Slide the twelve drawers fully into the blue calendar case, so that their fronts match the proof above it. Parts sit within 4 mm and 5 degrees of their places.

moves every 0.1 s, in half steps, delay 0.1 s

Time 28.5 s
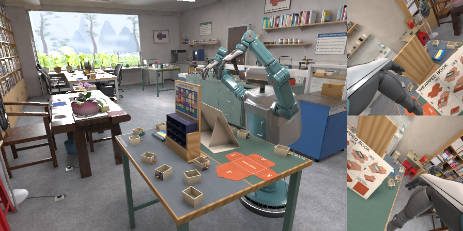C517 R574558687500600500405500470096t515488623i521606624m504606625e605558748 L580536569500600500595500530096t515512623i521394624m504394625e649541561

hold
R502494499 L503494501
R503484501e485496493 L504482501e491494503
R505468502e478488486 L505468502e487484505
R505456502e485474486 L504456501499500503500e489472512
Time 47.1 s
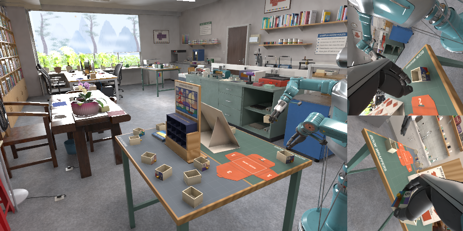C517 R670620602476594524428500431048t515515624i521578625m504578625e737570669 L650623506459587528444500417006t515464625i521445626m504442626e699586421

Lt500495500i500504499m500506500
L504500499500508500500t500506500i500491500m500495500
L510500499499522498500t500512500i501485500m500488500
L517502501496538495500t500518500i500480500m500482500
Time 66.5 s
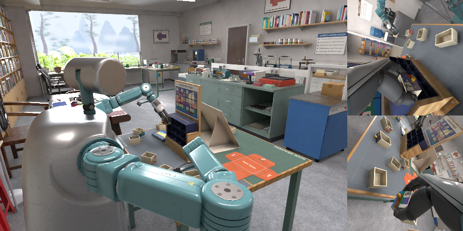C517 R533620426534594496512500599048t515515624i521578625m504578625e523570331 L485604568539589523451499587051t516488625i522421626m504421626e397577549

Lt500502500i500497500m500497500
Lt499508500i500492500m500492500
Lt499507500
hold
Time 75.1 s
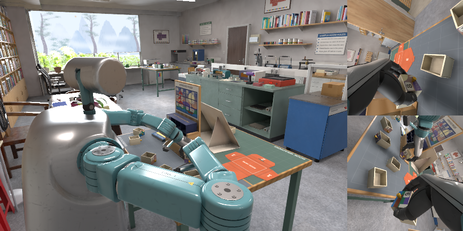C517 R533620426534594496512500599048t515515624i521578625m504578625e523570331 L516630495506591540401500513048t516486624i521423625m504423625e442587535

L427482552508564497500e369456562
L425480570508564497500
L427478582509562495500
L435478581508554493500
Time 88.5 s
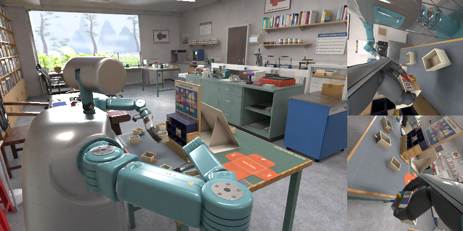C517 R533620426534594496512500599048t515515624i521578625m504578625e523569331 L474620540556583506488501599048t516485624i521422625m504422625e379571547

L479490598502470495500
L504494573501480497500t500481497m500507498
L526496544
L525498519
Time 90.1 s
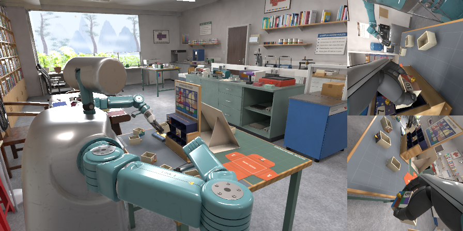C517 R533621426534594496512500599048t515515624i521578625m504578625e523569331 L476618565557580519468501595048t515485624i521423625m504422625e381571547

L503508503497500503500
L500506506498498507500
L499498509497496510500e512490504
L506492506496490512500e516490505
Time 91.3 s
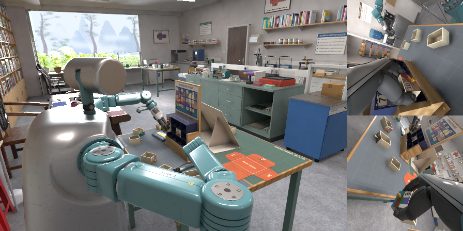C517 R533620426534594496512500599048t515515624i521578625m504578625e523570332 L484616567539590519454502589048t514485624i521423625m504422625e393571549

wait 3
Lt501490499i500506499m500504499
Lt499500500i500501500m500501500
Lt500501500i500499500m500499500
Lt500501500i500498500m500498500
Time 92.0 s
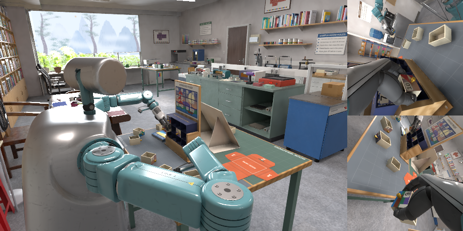C517 R533620426534594496512500599048t515515624i521578625m504578625e523570332 L485616568539590519453502588050t515486624i521422625m504422625e395571550

Lt500501500i500498500m500497500
Lt500502500i500497500m500497500
Lt500508500i500492500m500492500
Lt501507500i500492500
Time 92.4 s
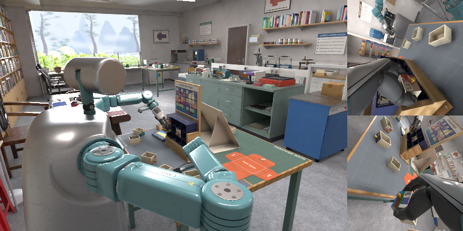C517 R533620426534594496512500599048t515515624i521578625m504578625e523570331 L485616568539590519453502588055t514489624i521419625m504419625e395571550

Lt501505500
hold
L487500492501498502500
L464498481501498504500
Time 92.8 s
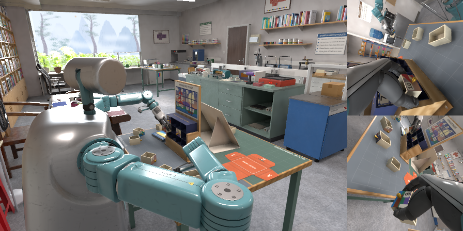C517 R533620426534594496512500599048t515515624i521578625m504578625e523570331 L485616568539590519453502589068t515495624i521412625m504412625e395571550

L451494481501498504500
L452492502
L469494521
L489496531
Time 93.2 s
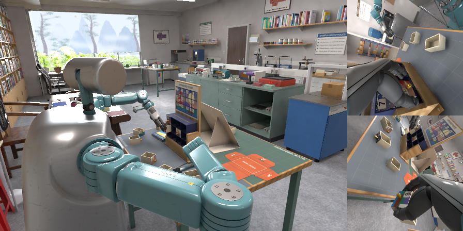C517 R533620426534594496512500599048t515515624i521578625m504578625e523570331 L476615566537591521452500588068t515495624i521412625m504412625e386570548

L512496534
L531498529
L537500523
L531500517
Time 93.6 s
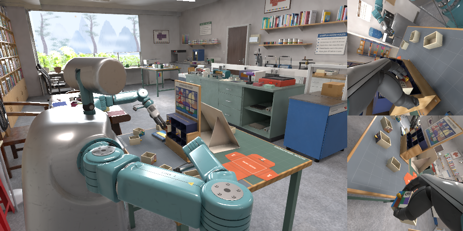C517 R533620426534594496512500599048t515515624i521578625m504578625e523570331 L478614572537591520452500588068t515495624i521412625m504412625e391570549

L520500510
L513500508
L508500506
hold
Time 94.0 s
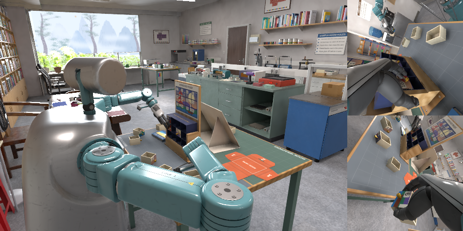C517 R533620426534594496512500599048t515515624i521578625m504578625e523570332 L483614575537591520452500588068t515495624i521412625m504412625e398571550

hold
R482504515501486496500 L481498487
R462510530499470492500 L458494476
R443516543500456487500 L442486465
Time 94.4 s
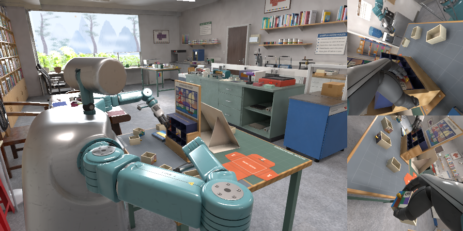C517 R532621427535594498508499600048t515515624i521578625m504578625e523570332 L482614574537591520452500588068t515495624i521412625m504412625e396571550

R438518549502450487500 L437476458497500503500
R445516544502456489500 L443458450494500506500
R459512533503466490500 L451444449494500508500
R476506517502480495500 L460448457495500510500
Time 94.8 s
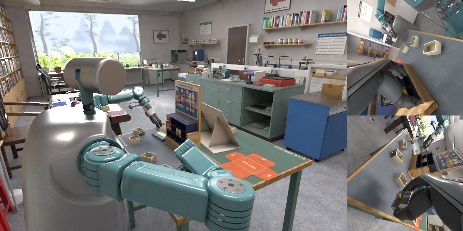C517 R520624437542590511476500597048t515515624i521578625m504578625e527573339 L469609565535592519452500588068t515495624i521412625m504412625e381568547

R491502505 L470460468496500508500
L485478482
hold
L500500500498502501500
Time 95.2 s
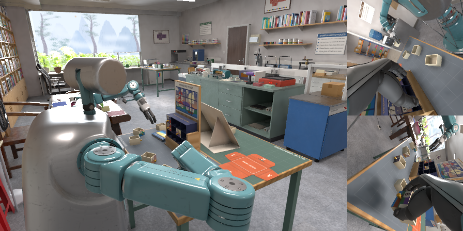C517 R517625439543589516467499594048t515515624i521578625m504578625e527573341 L462600558531594518452499588068t515495624i521412625m504412625e376567546

hold
hold
B500501499
B501505497
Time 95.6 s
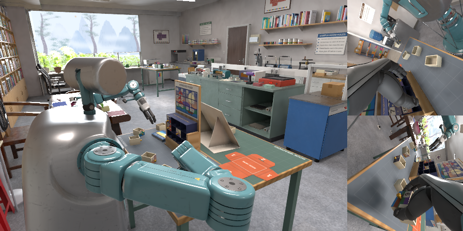C517 R517625439543589515467499595048t515515624i521578625m504578625e527573341 L462600558530594517452500588068t515495624i521412625m504412625e376567546

B502513494
B503523490
B504533485
B505541481
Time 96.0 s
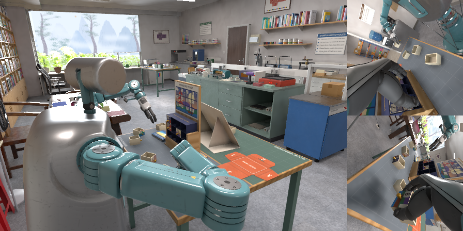C517 R516625442543589515469499595048t515515624i521578625m504578625e524573344 L463600562531594516454500589068t515495624i521412625m504412625e377567552

B506548477
B508554475
B509559472
B509562470
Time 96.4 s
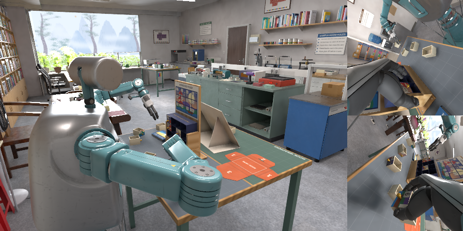C517 R510625455544589512476499597048t515515624i521578625m504578625e512573356 L466600578532594514460500592068t515495624i521412625m504412625e379567573

B509565469
B510567469
B510567469
B509565470
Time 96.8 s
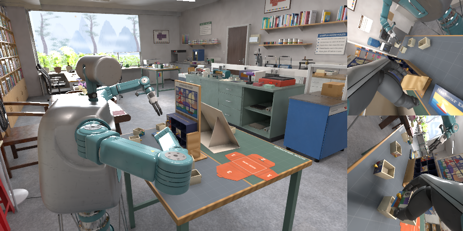C517 R505625473545589508485499599048t515515624i521578625m504578625e497573375 L472600600533594511469500595068t515495624i521412625m504412625e385567603

B509561471
B509557473
B508552475
B506546478
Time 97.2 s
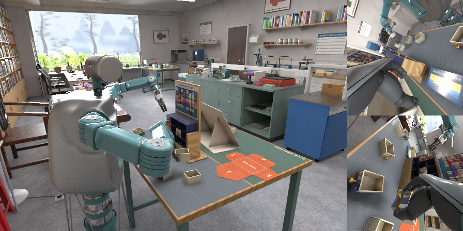C517 R501625491546589503494499600048t515515624i521578625m504578625e485573394 L480600621534594508478500597068t515495624i521412625m504412625e394567632

B505539482
B504530486
B503521490
B501512494
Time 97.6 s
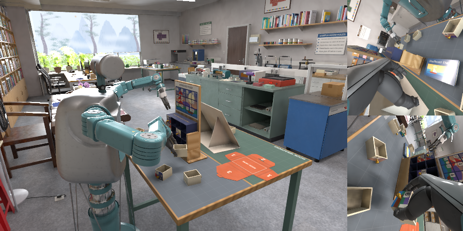C517 R500625503546589501500499600048t515515624i521578625m504578625e478573407 L486600634534594506483500599068t515495624i521412625m504412625e401567649

hold
hold
hold
hold
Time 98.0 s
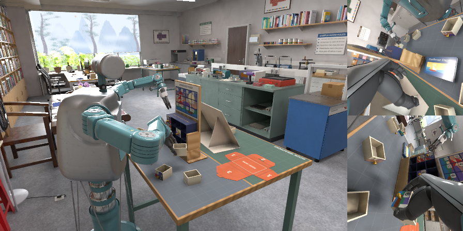C517 R499625505546589500501499600048t515515624i521578625m504578625e476573409 L487600635534594505484500599068t515495624i521412625m504412625e402567652

hold
hold
hold
R486504515501488496500
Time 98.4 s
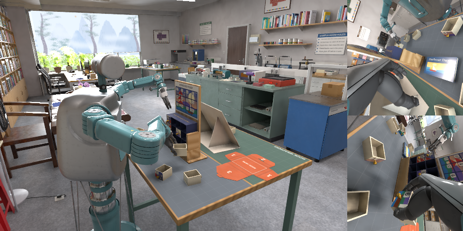C517 R499625505546589500501499600048t515515624i521578625m504578625e476573409 L487600635534594505484500599068t515495624i521412625m504412625e402567652

R473510532499472492500
R461514547501460489500
R454516558502452489500
R451518561504448486500
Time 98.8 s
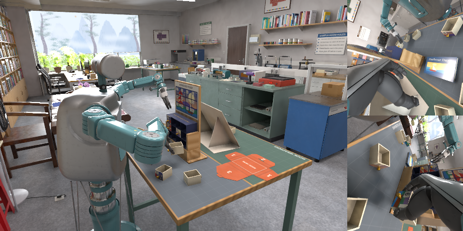C517 R493627513550586511479500598048t515515624i521578625m504578625e479575412 L487600635534594506484500599068t515495624i521412625m504412625e402567652

R453518560504448486500
R464518561506452487500
R478514560508458491500
R502510548504472494500e524480547
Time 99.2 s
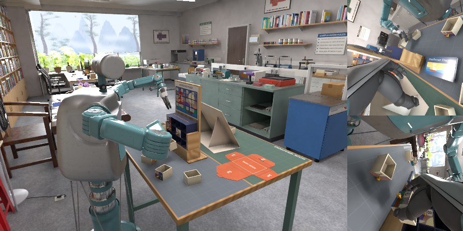C517 R485631527550580533445500584048t515515624i521578625m504578625e484577421 L487600635534594506484500599068t515495624i521412625m504412625e402567652

R522504533501488497500e518474534
R520500516
hold
R502500499500500500500
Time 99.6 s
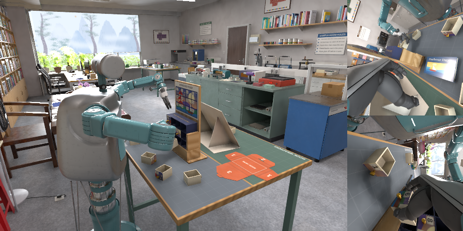C517 R487631533548579538438500578048t515515624i521578625m504578625e488573429 L488600635534594506484500599068t515495624i521412625m504412625e402567652

hold
hold
hold
R509502508502500499500
R520502514503498501500
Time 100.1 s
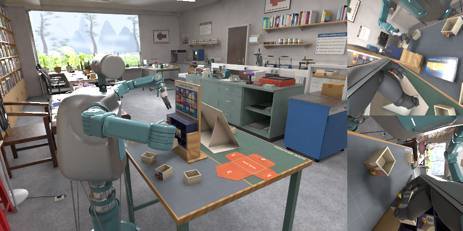C517 R488631533548579538438500578048t515515624i521578625m504578625e488573429 L487600635534594505484500599068t515495624i521412625m504412625e402567652

R520502514503498501500
R514500510
R508506504498500501500
R504508501497500503500
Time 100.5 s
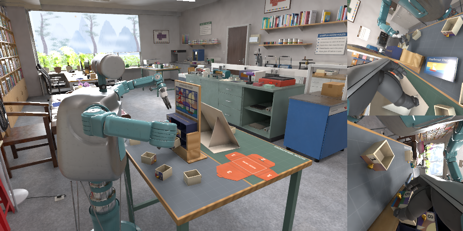C517 R491632536548579540437499578048t515515624i521578625m504578625e489571431 L488600635534594505484500599068t515495624i521412625m504412625e402567652

R505504496498502505500
R506496494496506508500
R509492501491510511500
R508490512488516515500i500489499m500492498
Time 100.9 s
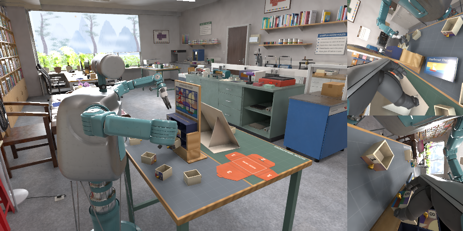C517 R492632535545582536439498579048t514515624i521578625m504578626e490570432 L487600635534594505484500599068t515495624i521412625m504412625e402567652

R510490516490516514500
R511490515493512511500
R513492514494508508500
R514494516498508505500
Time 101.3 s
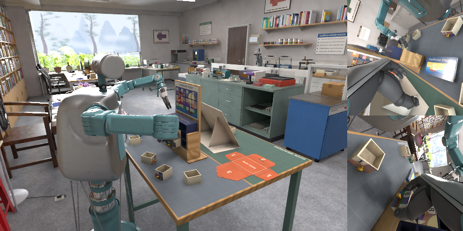C517 R494630538540588526447499585048t514515624i521578626m504579626e492566437 L487600635534594506484500599068t515495624i521412625m504412625e402567652

R519494519499506503500
R521496518
R515498512
hold
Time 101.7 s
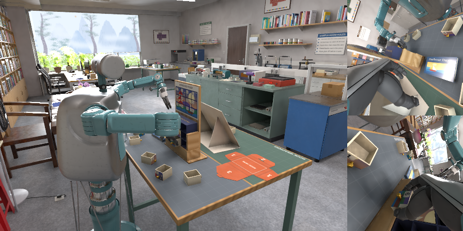C517 R498630541539589524450499587048t515515624i521578626m504578625e493565441 L488600635534594505484500599068t515495624i521412625m504412625e402567652

hold
hold
Rt501510499i500494500m500496499
Rt499500500i500499500m500499500
Rt500499500i500501500m500501500
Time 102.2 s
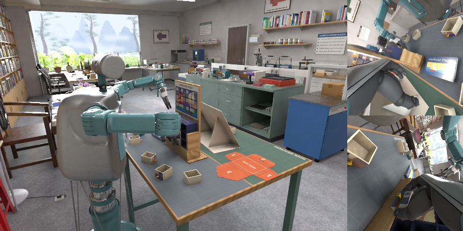C517 R498630542539589524450499587049t515515624i521578626m504579626e493566442 L488600635534594505484500599068t515495624i521412625m504412625e402567652

Rt500499500i500502500m500502500
Rt500499500i500502500m500503500
Rt500498500i500503500m500503500
Rt500492500i500508500m500507500
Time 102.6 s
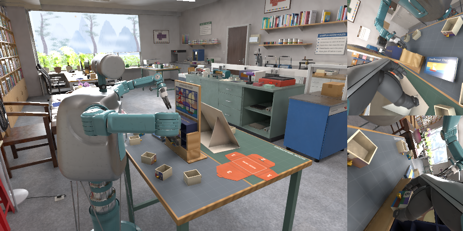C517 R498630542539589524450499587054t515512625i521581626m504581626e493566442 L487600635534594505484500599068t515495624i521412625m504412625e402567652

Rm500507500
hold
Rt500498500
R487496494498502501500
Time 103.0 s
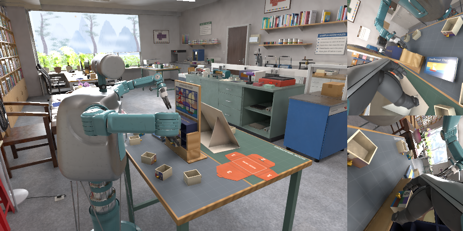C517 R498630542539589524450499587068t515505625i521588626m504588626e493566442 L487600635534594505484500599068t515495624i521412625m504412625e402567652

R467490484495504504500
R464488470496504506500
R480490460497502503500e491482467
R502492461
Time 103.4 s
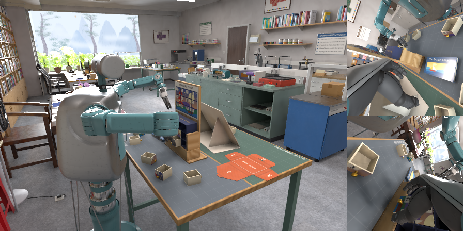C517 R493628537538590521452500588069t515505625i521588626m504589626e492564439 L487600635534594505484500599068t515495624i521412625m504412625e402567652

R521494474
R533498491
R542500511
R541500520
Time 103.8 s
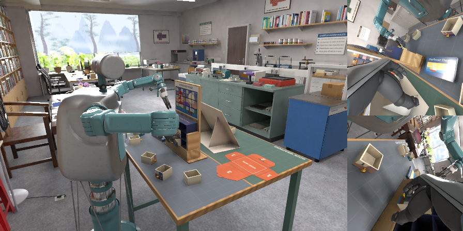C517 R497627533537590520452500588069t515505625i521588626m504589626e490562434 L487600635534594505484500599068t515495624i521412625m504412625e402567652

R531500517
R521500512
R513500508
R508500504
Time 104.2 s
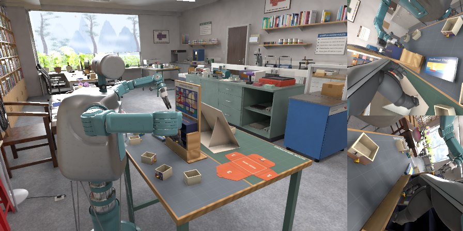C517 R503627536537591520452500588069t515505625i521588626m504589626e492563438 L487600635534594506484500599068t515495624i521412625m504412625e402567652

hold
hold
hold
R475498488t501499500i500502500m500502500
